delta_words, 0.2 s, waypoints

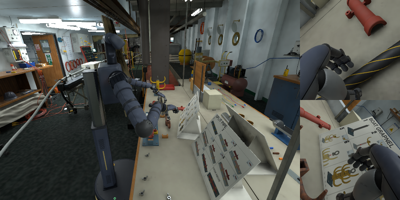R 162 556 1051, 36 91 20, 59 -38 71, 63, tips 15 8 125, 21 86 125, 4 86 125, -13 86 122, -28 88 109. L 120 673 1593, -1 100 -5, -100 0 9, 45, tips 15 -17 124, 21 -77 125, 4 -77 125, -12 -77 122, -27 -80 109. Base. Camera 708, -1 37 93, 100 3 0

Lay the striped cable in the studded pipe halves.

R right 0 close 1t500499500i500499500m500500500r500500500l500501500 L right 1 down 16 tipaway 0 close 1t500500500i500500500m500501500r500500500l500500500 B500500500
